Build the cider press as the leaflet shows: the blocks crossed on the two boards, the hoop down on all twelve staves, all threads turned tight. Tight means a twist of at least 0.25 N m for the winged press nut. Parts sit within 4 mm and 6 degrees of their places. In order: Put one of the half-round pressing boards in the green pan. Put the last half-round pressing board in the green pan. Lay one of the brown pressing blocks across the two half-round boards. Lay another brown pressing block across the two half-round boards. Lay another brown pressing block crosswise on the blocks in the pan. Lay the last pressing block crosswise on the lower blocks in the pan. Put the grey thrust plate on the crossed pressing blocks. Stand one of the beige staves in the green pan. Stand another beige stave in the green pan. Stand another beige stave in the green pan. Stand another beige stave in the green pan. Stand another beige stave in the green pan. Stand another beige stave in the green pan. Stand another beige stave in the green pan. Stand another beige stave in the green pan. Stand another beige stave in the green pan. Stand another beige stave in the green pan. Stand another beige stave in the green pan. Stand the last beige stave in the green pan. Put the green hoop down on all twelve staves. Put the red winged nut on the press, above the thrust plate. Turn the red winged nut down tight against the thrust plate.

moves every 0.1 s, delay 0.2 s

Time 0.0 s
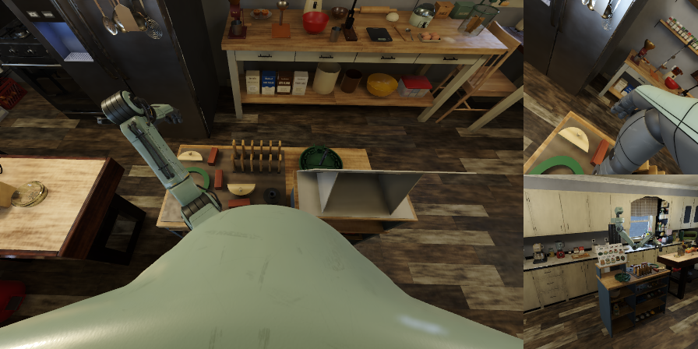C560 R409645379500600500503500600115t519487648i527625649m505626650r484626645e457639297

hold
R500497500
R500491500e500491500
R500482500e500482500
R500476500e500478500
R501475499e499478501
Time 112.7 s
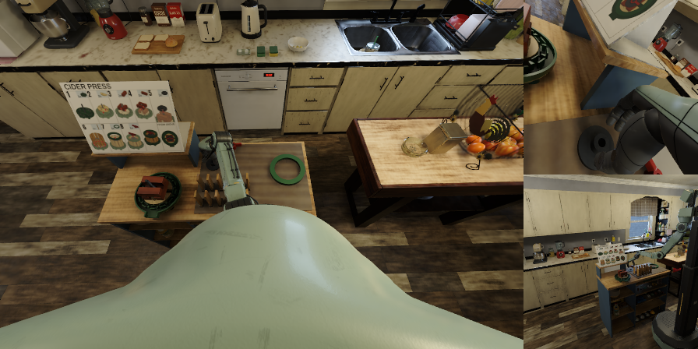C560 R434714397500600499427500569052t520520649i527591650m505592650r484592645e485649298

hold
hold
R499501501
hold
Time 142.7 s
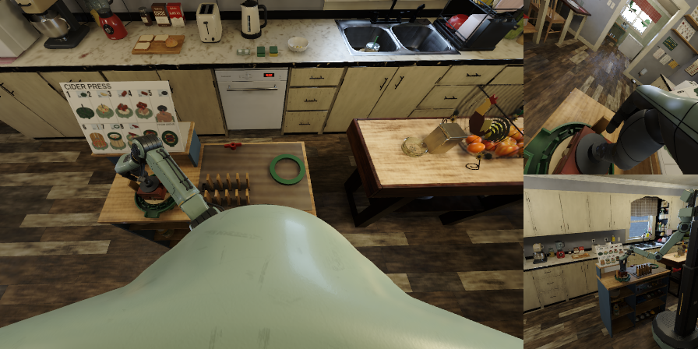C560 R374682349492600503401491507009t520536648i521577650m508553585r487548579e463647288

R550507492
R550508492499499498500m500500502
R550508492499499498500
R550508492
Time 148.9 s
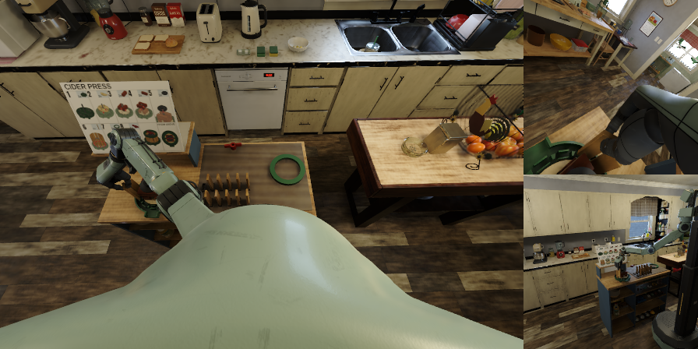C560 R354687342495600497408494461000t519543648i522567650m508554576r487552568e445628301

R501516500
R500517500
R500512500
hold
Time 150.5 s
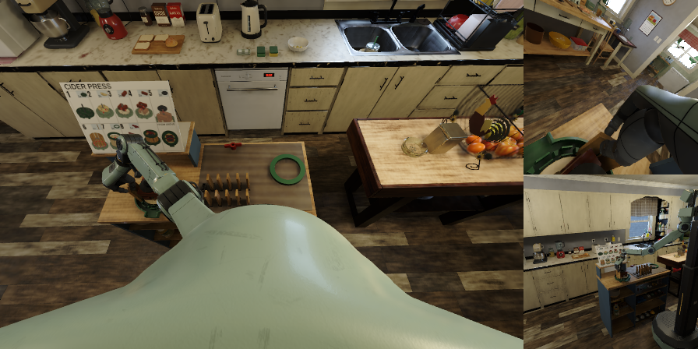C560 R355692342494600497408494462002t519540649i522569651m508554576r487552568e445628301

R536484507500505500500i499503500m500499505r500498508
R545492510500506499500t500501500m500499504r500499506
R551500511499507499500m500499507
R553502512499508499500m500498505r500500502
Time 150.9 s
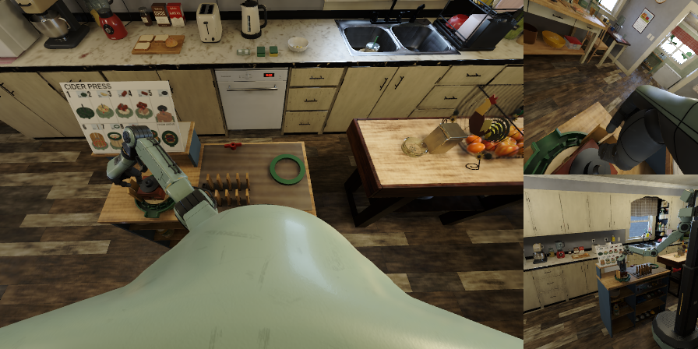C560 R367683345493600498406493468011t519535649i521577650m508553583r487549576e454636298

R553503512499508499500m500499504
R553505512500508499500m499500502
R553507512500508499500
R553507512499508498500
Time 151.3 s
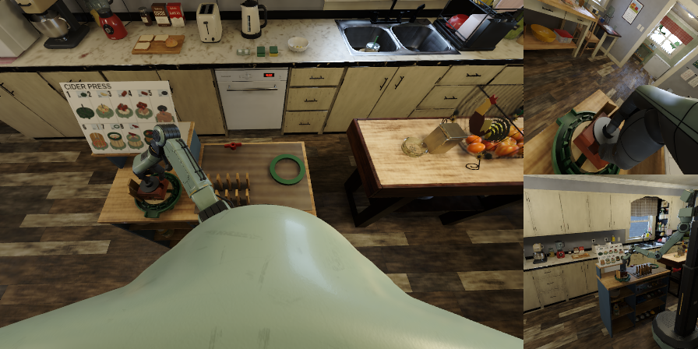C560 R390683350493600499402493480009t519536649i521577650m508552588r487549579e468647293

R552507512499508498500
R553507512500507499500
R553507511500507499500
R552506511500508499500
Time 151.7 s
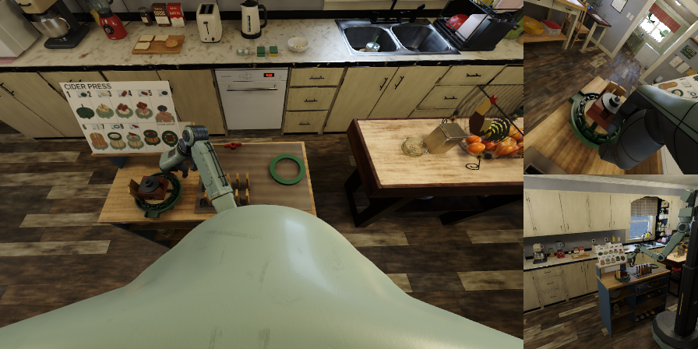C560 R413686356494600499400494492010t519536649i521577650m508552589r487549579e480653289

R546508511500507499500
R534512508500505499500
R521511505500503499500
R509506502
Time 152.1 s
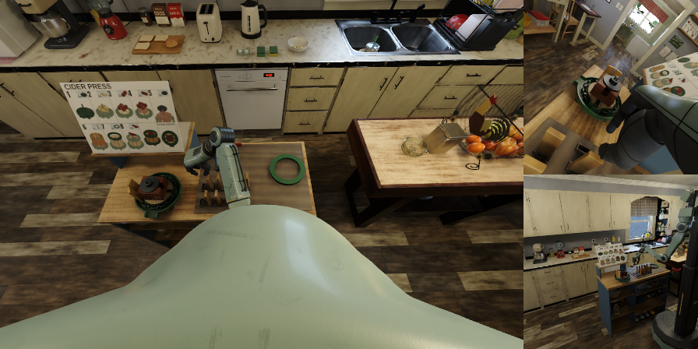C560 R434689360494600500400494502010t519536649i521577650m508552589r487549579e490656285

hold
R500500500500500499500
hold
R500504500
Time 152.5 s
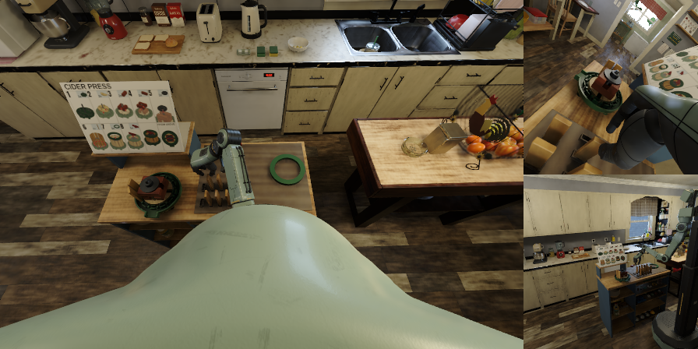C560 R438692361495600500400495504010t519536649i521577650m508552589r487549579e492657284

R500512500
R500519500
R500519500
R500514500
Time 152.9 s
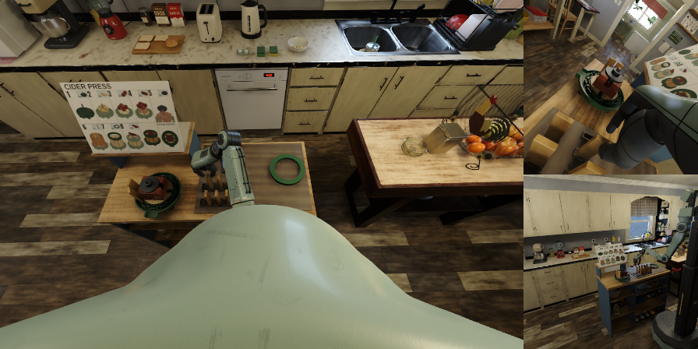C560 R438695361495600500400495504010t519536649i521577650m508552589r487549579e492657284

R500506500
R500502500
hold
hold
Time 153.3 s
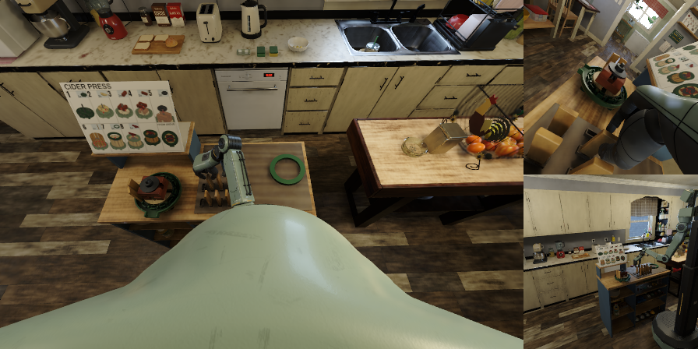C560 R438700361495600500400495504010t519536649i521577650m508552589r487549579e492657283

Rt500503500i500496500
Rt501505500i501494500
R500501500t500505500i501494500
Rt500505500i501494500
Rt500504500i501494500
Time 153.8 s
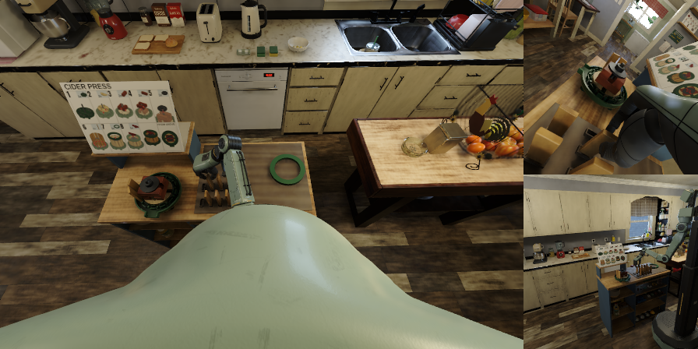C560 R438700361495600500400495504004t520539649i521573651m507552590r487549579e492657283

Rt500504500i501494500
Rt500501500i500498499
R500498500t500505499i500495498m500500499
R499487500t501509497i501491496m501500496r500500497
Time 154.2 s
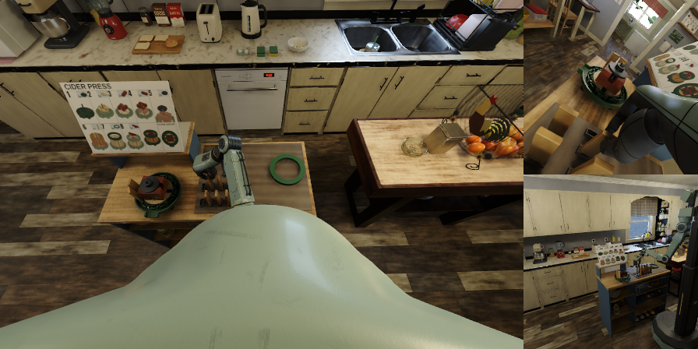C560 R438700361495600500400495504000t519542649i522568651m507552590r487549579e492657283

R496475502500501500500t501511496i502489496
R483470508500504500500m500500496r500500496
R469472514500507500500t501511497i502489497m500500496r500500497
R459475516500508500500m500500496r500500497
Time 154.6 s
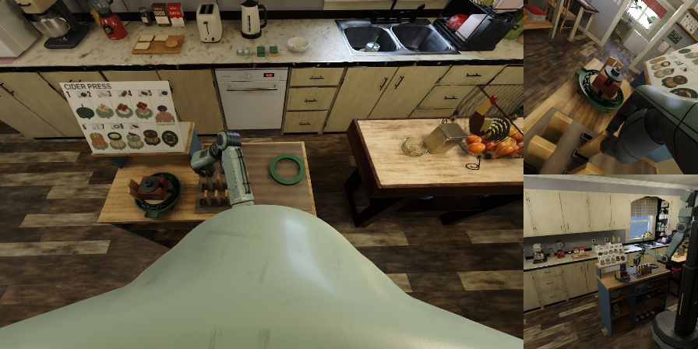C560 R436693362495600500400495506000t519543648i522567650m508552586r487549577e492657284

R455478516500509500500m500500496r500500497
R453479514500510500500t502511497m500500496r500500497
R453479510500510501500m500500496r500501497
R453478507501510501500
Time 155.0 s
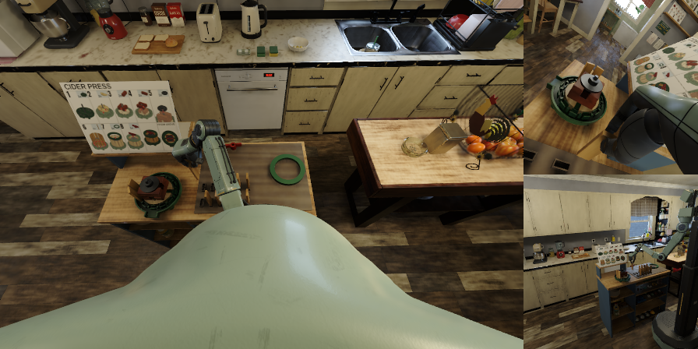C560 R419683369496600500402496519000t519543649i522567651m508553581r487549573e484653291

R452479505501510501500m500501497r500501497
R451479502501510501500
R452480499501510500500
R451483495501511500500m500501499r499501498
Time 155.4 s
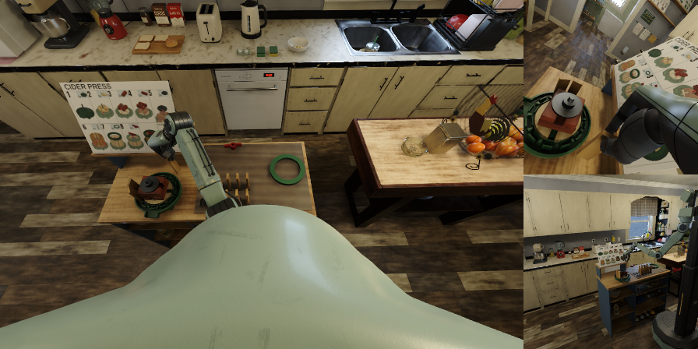C560 R397673372496600501406496533000t519543649i522567651m508553577r487550569e473647296

R450487492501511501500
R450493489501510501500
R450499486501510501500
R453509484501510500500
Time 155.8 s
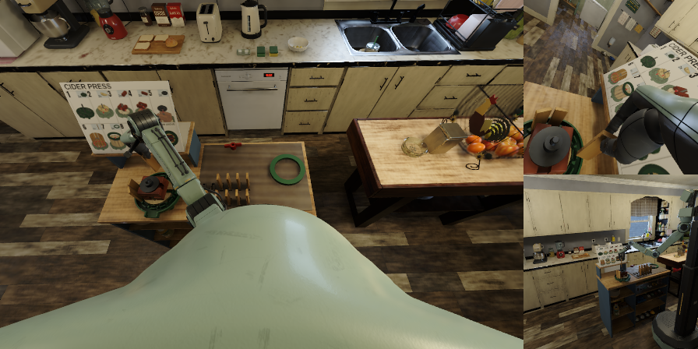C560 R375667369496600502412495548000t519543649i522567651m508554576r486551567e460641297

R460519484501509500500
R475531490
R491539496501502501500
R500537499
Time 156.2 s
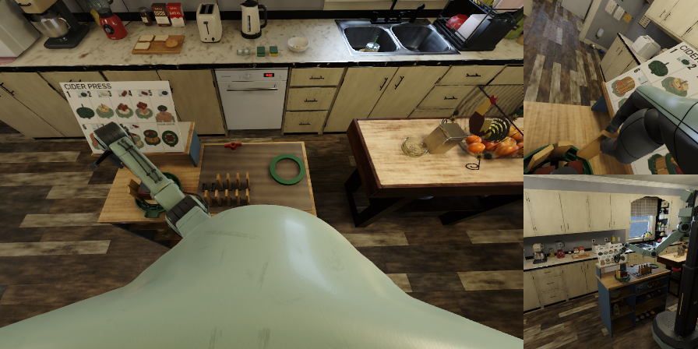C560 R356672363496600503419496559000t519543649i522567651m508554576r486551567e449637293

R502529500
R502517500
hold
R500500500500500500500
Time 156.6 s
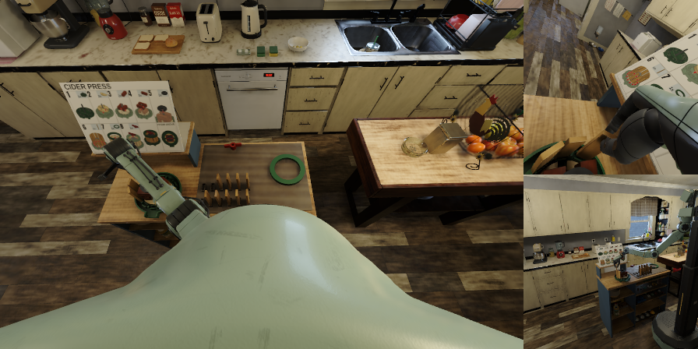C560 R355686362496600503420495560000t519543649i522567651m508554576r486551567e449638291

hold
R501500500
R501501500
R500505500502500502500
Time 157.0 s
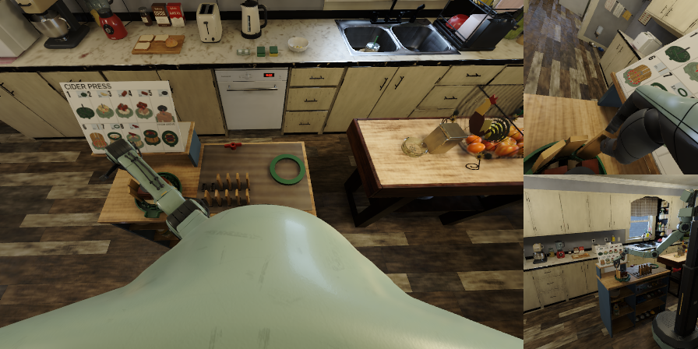C560 R355686363496600503420495560000t519543649i522567651m508554576r486551567e449638291

R499507500504501504500
R500506499
Rt503511496r500501500
hold
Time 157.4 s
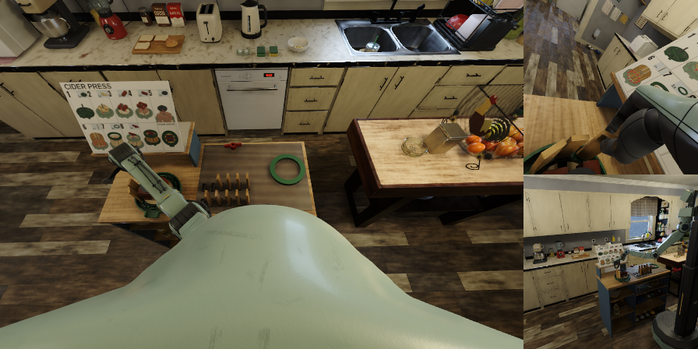C560 R355689363493600506421490560000t519543649i522567651m508554576r486551567e451640289

hold
R500500501499501500500
R500500500498503499500
R500506500
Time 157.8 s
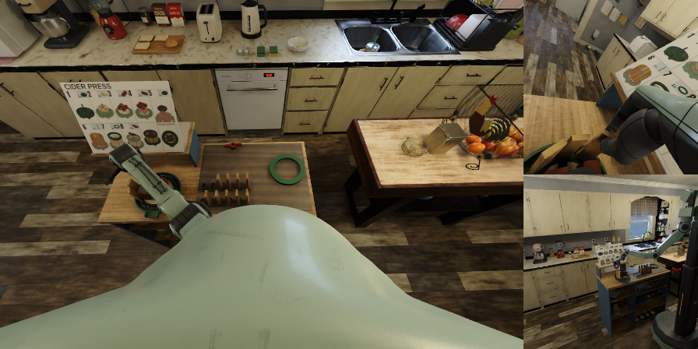C560 R355689363492600506421490560000t520543648i522567651m508554576r486552567e451641289

R500513500
R501516500
R501516500
R501512500
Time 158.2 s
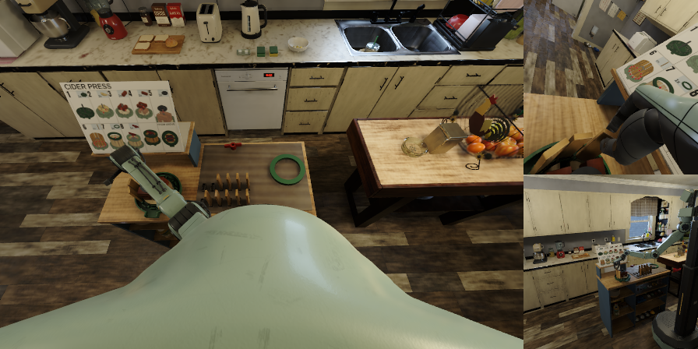C560 R355692363493600505422492562000t520543648i522567651m508554576r486552567e450640289

hold
hold
R500502499
R500500499
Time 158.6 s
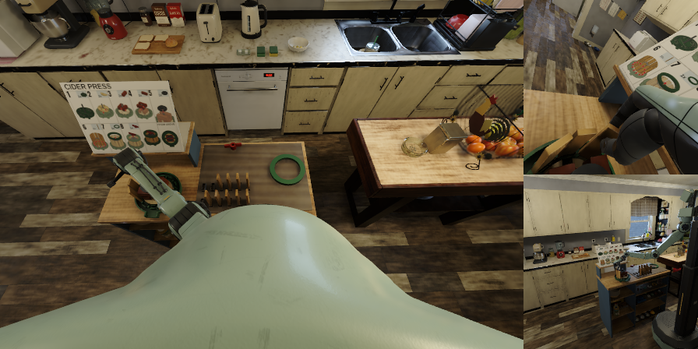C560 R355696363493600505422492562000t521543648i522567651m508554576r486552567e451640289

R501495500
R500490500
R500491500
R500496500
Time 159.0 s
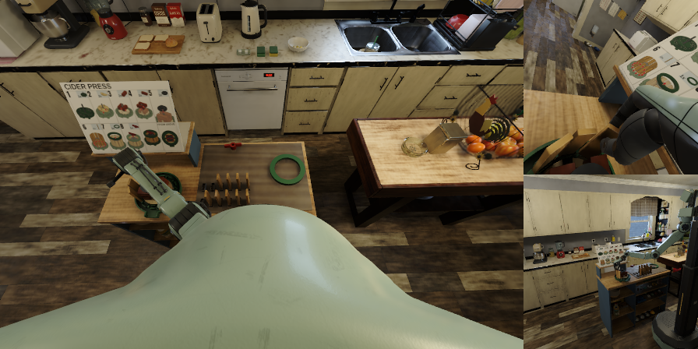C560 R355694363493600505422492562000t521544648i522566651m508554576r486552567e451640289

hold
hold
R500499501499498501500
R500501502499497501500
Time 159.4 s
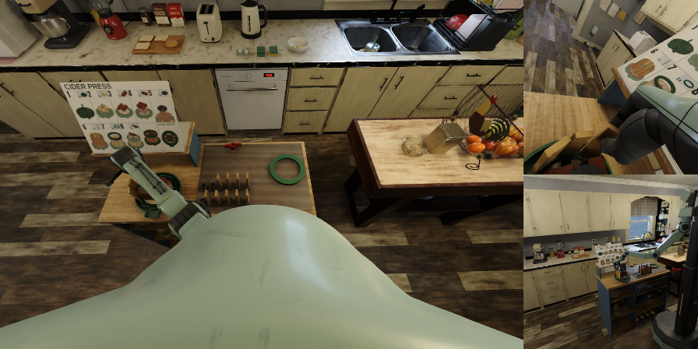C560 R355693363493600505422492562000t521544648i522566651m508554576r486552567e451640289

R500508502
R500514500500499500500
R500510500t500510498
R500504500
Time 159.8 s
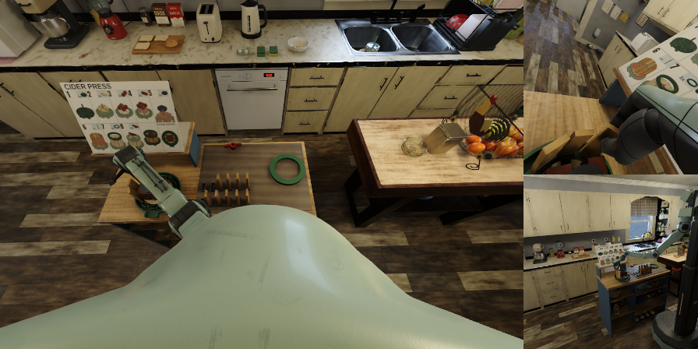C560 R355695363493600504421492560000t521544648i522566651m508554576r486552567e451640290

hold
hold
R501495499
R501489499
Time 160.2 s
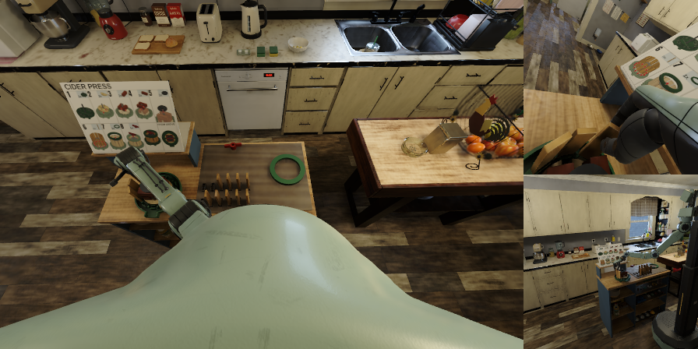C560 R355696364492600504420491560000t519543649i522567651m508554576r486552567e451639290

R500490500
hold
hold
Rt503511497
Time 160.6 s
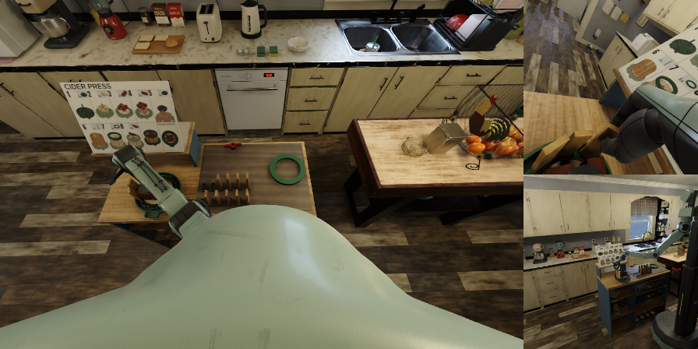C560 R355693363493600504420492560000t519543649i522567651m508554576r486552567e451640290

hold
R500499500500501501500
R500500500501502502500
R500505500
R500510500
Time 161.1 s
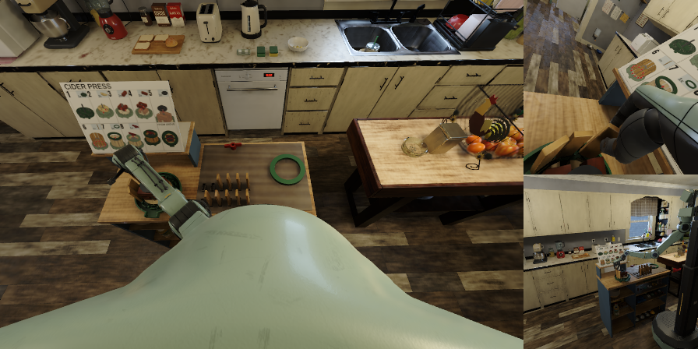C560 R355693363492600504421491560000t520543649i522567651m508554576r486552567e451640290

R500512501500500501500
R500512500
R501507500
hold
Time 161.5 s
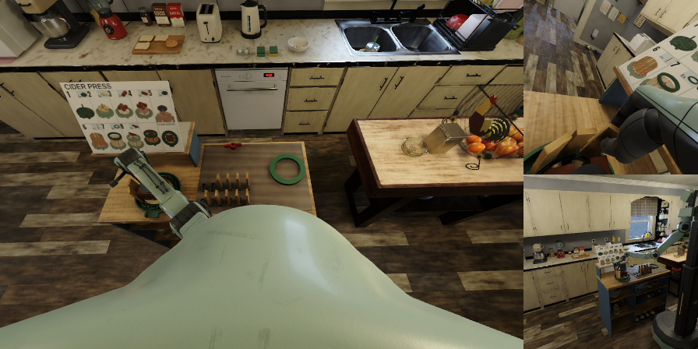C560 R355697364491599505422490561000t520543649i522567651m508554576r486552567e451640289

hold
R500500500
Rt502508497i501491497
Rt500503499i500497499
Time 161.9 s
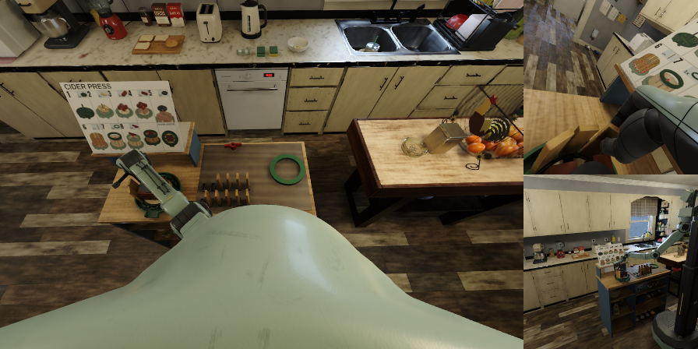C560 R355699364490599505422489561000t520543649i522567651m508554576r486552567e452641289

R500499500t500499500i500501500
hold
R500499500t500499500i500501500
Rt500499500
R500497500t501496500i500503500
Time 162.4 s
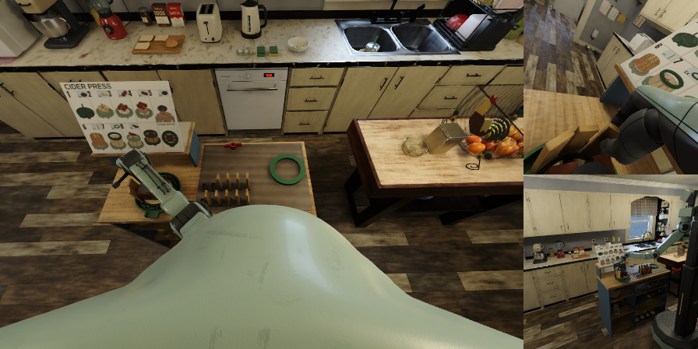C560 R355698364490599505422489561001t520542649i522569651m508554576r486552567e452640289

R501488500t500493500i499508499m500498503r500498504
R502477499t500492500i499508499m500499504r501497507
R511468496501498499500t500496500m500499509r501497509
R519466494501496499500t500501500i499502500m500501506r501498507
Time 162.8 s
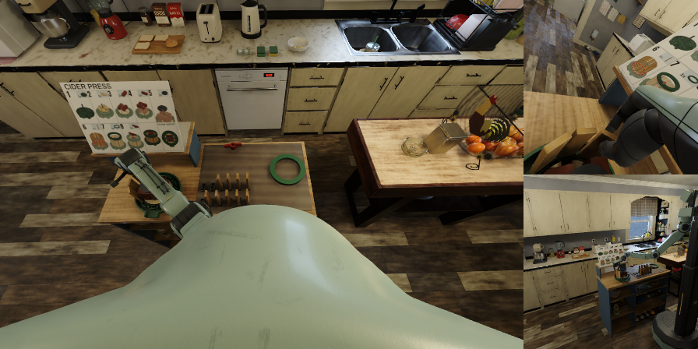C560 R355695364490599505422489561007t520537649i522573650m508553577r486551569e452641289

R515478496500497499500t500502500m500500504r500500505
Ri500499500m500500503r500500503
Ri500499500m500500503r500500502
hold
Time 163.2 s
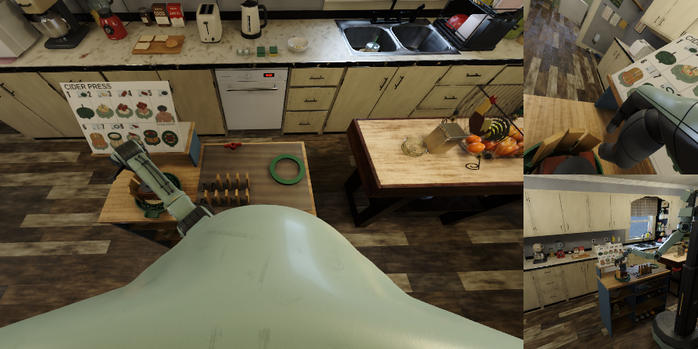C560 R360683362491599506419489558010t520536649i521577650m508553584r487548578e455644288

Rm500500503r500500501
hold
R501499499
R501499499m500500501
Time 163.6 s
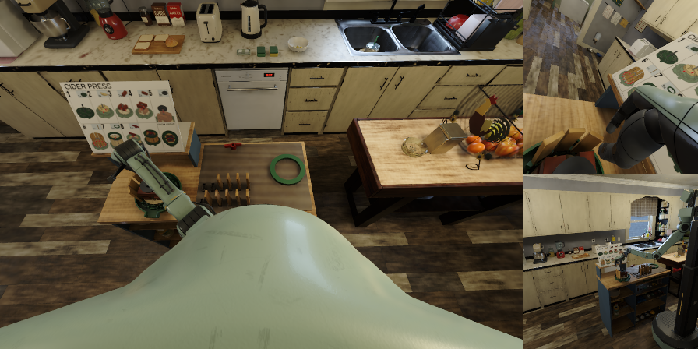C560 R360684362491599506419490558010t520536649i521577650m508553588r487548579e456644288

hold
hold
hold
hold
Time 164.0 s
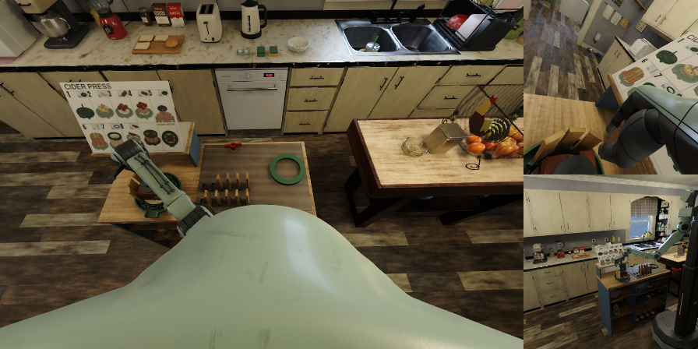C560 R361684362491599506419490558010t520536649i521577650m508553589r487548580e456644288

R513498497501497499500
R527496493501494499500
R540498488501492498500
R548500486502490498500
R551503485502489497500
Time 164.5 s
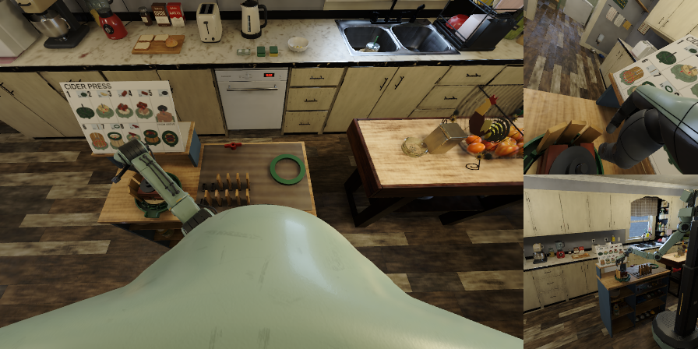C560 R366683360492599506417490555010t520536649i521577650m508553589r487548580e460647286

R551504485502489497500
R551505485502489497500
R551506485502489497500
R551506485502489497500
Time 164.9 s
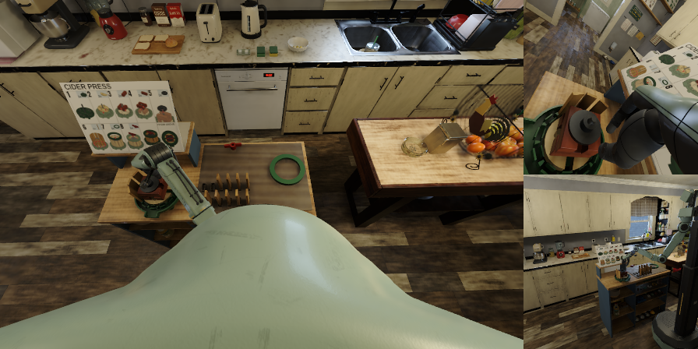C560 R387683354494599510409490541010t520536649i521576650m508553589r487548580e473655279

R552506485502489498500
R552506485502489498500
R551507485502489497500
R551507485502490497500
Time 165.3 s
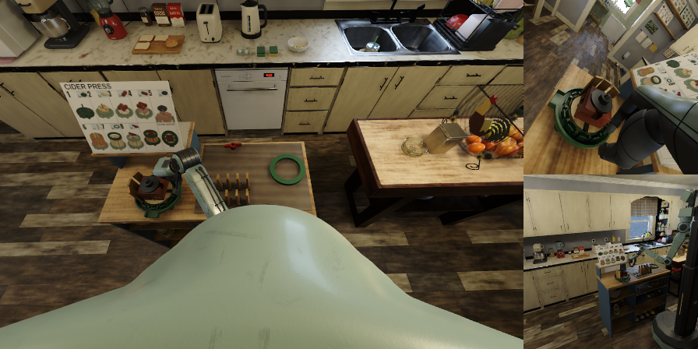C560 R410686348494599513404491525010t520536649i521576650m508553589r487548580e486661269

R548507486502490498500
R538509489502492498500
R526512493501494498500
R513509496
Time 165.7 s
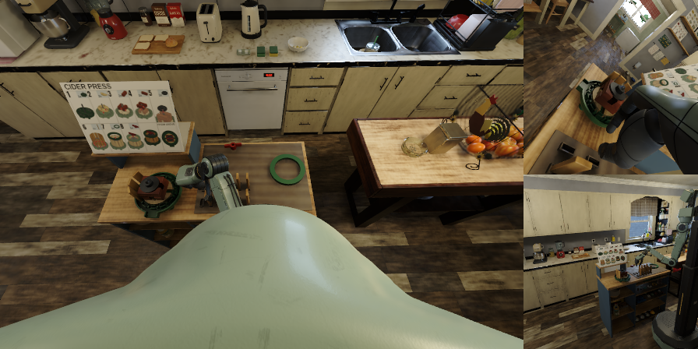C560 R432688342494598517401492509010t520536649i521576650m508553589r487548580e496664260

R504503499
hold
hold
hold
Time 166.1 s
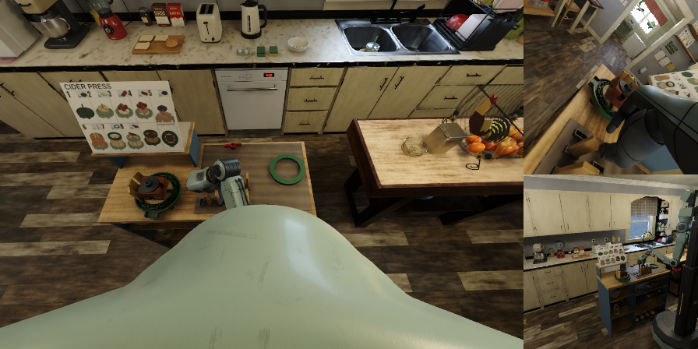C560 R439692339494598518400494504010t520536649i521576650m508553589r487548580e498664256

hold
R500501500
hold
hold
hold
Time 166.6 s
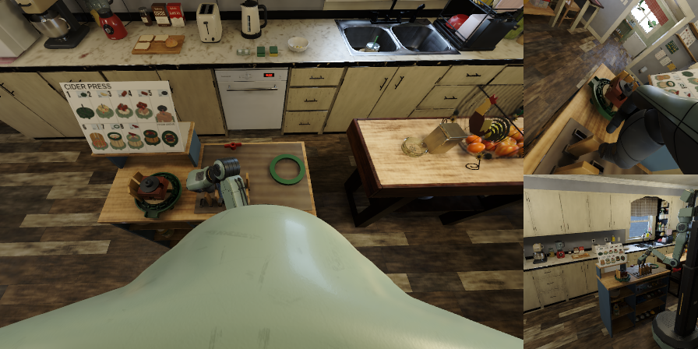C560 R439692340495598517400494504010t520536649i521576650m508553589r487548580e498664257

R500509500
R500517500
R500519500
R500517500
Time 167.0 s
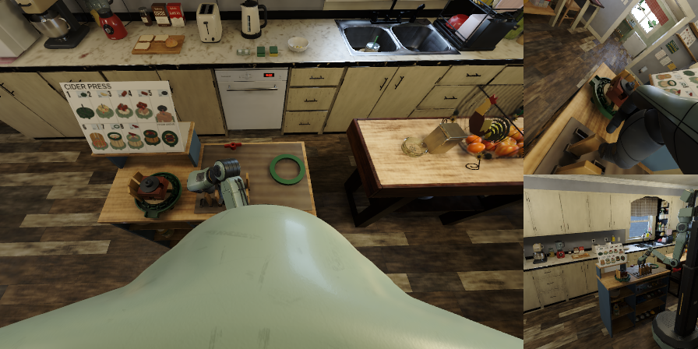C560 R439694340495598517400494504010t520536649i521576650m508553589r487548580e498664256

R500510500
hold
hold
R500501499t500502500i500498500
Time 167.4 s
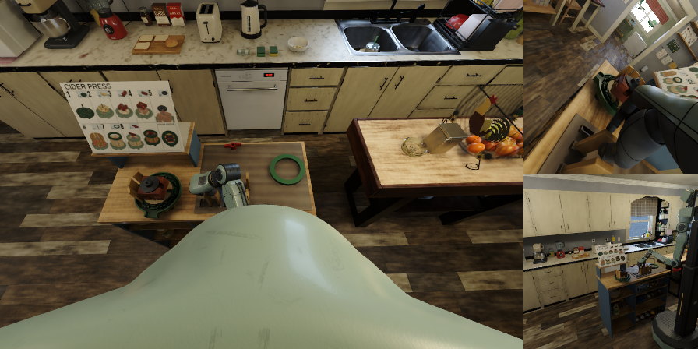C560 R439700340495598517400494504010t520536649i521576650m508553589r487548580e498664254

Rt500505500i501495500
Rt500505500
Rt500505500i501495500
Rt500505500i500495500
Rt500505500i500495500
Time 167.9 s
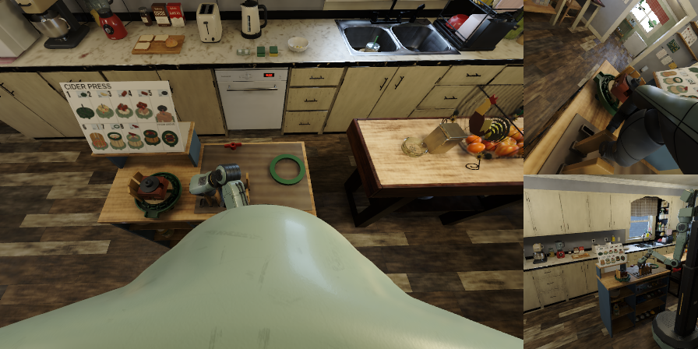C560 R439700340495598517400494504004t520540649i521573650m508553589r487548580e499664254

Rt499505500i500495500
R500498500t500503499i501497499
R499487500t500507497i501493497m500500498r500500498
R495475500500498500500t502511496i502489496m500500496r500500496
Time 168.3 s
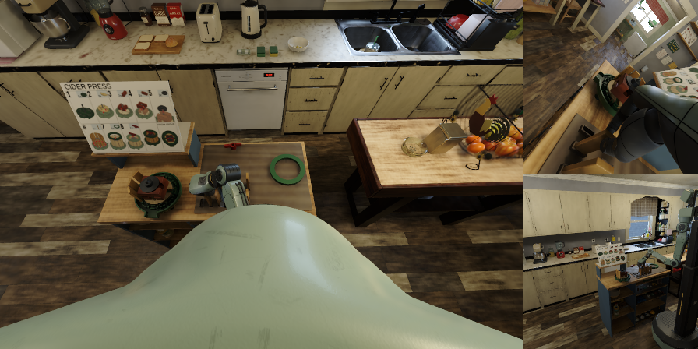C560 R439700340495598517400494504000t519543649i521569651m508553589r487548580e499664254

R482470499500493500500
R468470499500488500500m500500496r500500496
R458472498499485500500m500500496r500500497
R454474498499483500500m500500496r500500497
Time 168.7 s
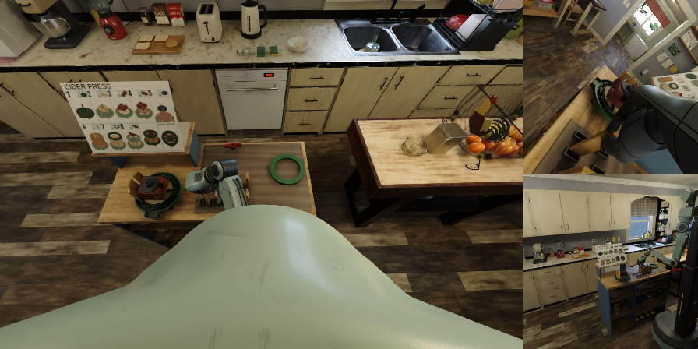C560 R435691339494598518400494499000t519544649i522568650m508553586r487548576e497664258

R453475498499483500500m500500496r500500497
R453475497499483501500
R453475497500482501500m500500496r500501497
R453475497500482501500
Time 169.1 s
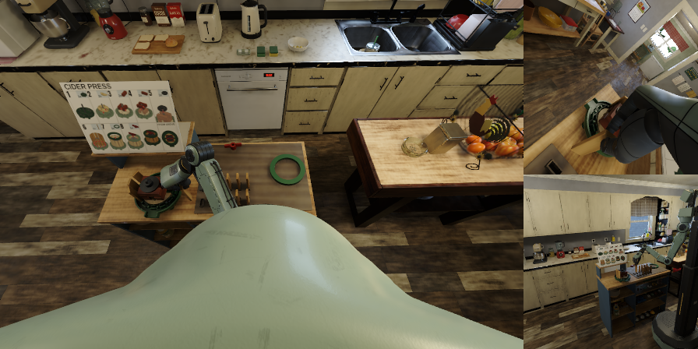C560 R416680338491598515403495475000t520544649i522568650m508553581r487548573e487660273

R452478498499483501500
R452483498499483501500m500501498r500501498
R451486497500482501500
R451488497500482501500
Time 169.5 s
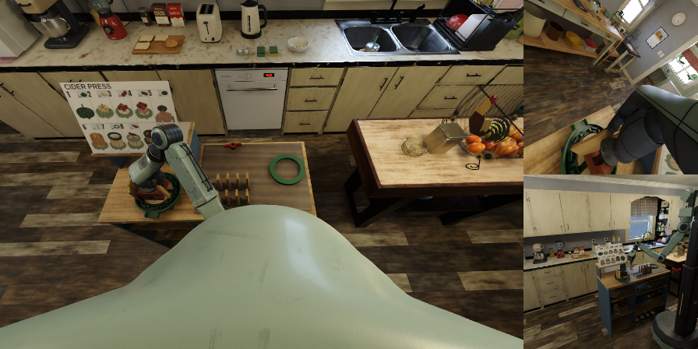C560 R394669337487598512413494450000t520544649i522568650m508553578r487549570e471651287

R454490497500483501500m500500499r499502499
R457492498500484501500
R466506499500487501500
R477523499500492501500
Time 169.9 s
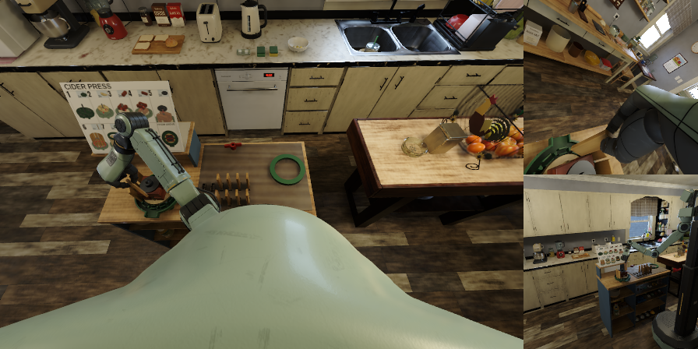C560 R373664335484598507430494429000t520544649i522568650m508554576r487551568e455638297

R489536500500496501500
R497542500
R501539501
R502533501
